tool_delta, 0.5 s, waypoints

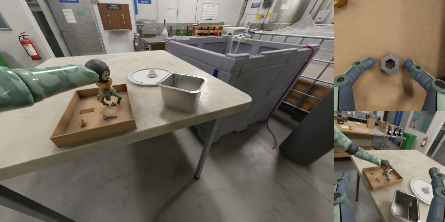R 203 -132 224, -96 9 25, 21 -32 92, 83, tips 0 -49 96, 0 49 97. L -230 277 421, -13 92 38, 94 -1 33, 33, tips 0 22 97, 0 -21 97. Camera 292, 0 60 80, 100 0 0

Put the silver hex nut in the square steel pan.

R500500501 L500500500500500499472t500490500i500509500
